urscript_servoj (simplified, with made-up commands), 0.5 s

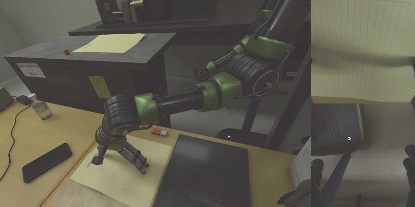R joints -30 0 66 21 -107 33, 275 -69 587, -11 -8 -99, 99 -5 -10, 126, tips 0 -75 146, 12 74 147, -12 74 147. L joints 39 15 79 26 -64 136, 526 524 767, 0 0 -100, 100 0 0, 126, tips 0 88 137, 12 -87 138, -12 -87 138. Torso joints 611. Camera 252 729 1219, 38 -70 -60, -91 -38 -13
right: servoj([-0.5215, -0.0066, 1.1512, 0.3594, -1.8662, 0.5739])
right: rq_move(0)
right: set_thumb([0.000, -0.075, 0.146])
right: set_index([0.012, 0.074, 0.147])
right: set_middle([-0.012, 0.074, 0.147])
left: servoj([0.6785, 0.2688, 1.3834, 0.4620, -1.1150, 2.3763])
left: rq_move(0)
left: set_thumb([0.000, 0.088, 0.137])
left: set_index([0.012, -0.087, 0.138])
left: set_middle([-0.012, -0.087, 0.138])
set_torso([0.611])

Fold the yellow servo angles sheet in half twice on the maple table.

right: servoj([-0.5217, -0.0065, 1.1518, 0.3595, -1.8670, 0.5743])
left: servoj([0.6801, 0.2686, 1.3944, 0.4596, -1.1271, 2.3808])
left: set_thumb([0.000, 0.075, 0.144])
left: set_index([0.012, -0.078, 0.143])
left: set_middle([-0.012, -0.078, 0.143])
